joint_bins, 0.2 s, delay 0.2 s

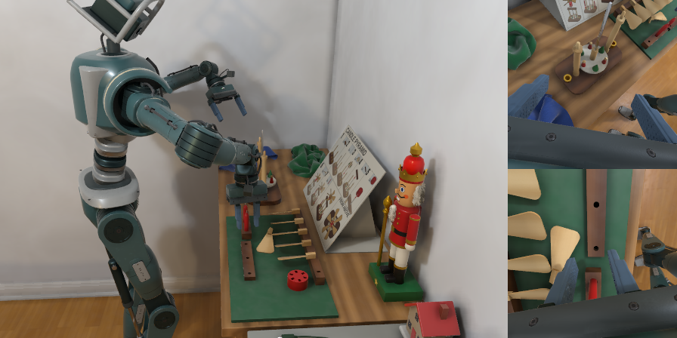R joints 78 82 -108 126 66 -72 147, 302 -364 94, -1 -11 -99, -99 13 -1, 41. L joints 43 51 -36 111 88 -75 -28, 466 153 258, 21 -64 -74, -95 -32 0, 110. Torso joints 487. Base. Camera -176 -1421 773, 39 83 -40, 91 -42 1

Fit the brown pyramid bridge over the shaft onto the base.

121 135 124 119 132 147 127 95 128 128 128 128 128 128 128 255 128 128 128 128
